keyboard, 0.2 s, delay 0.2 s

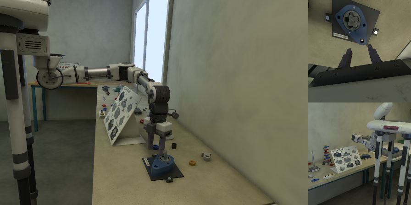R 31 343 676, 0 100 0, 71 0 -71, 48. Base. Camera 456, 2 22 98, 100 -7 0

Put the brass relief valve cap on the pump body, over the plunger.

> a43 r15 w33 q4
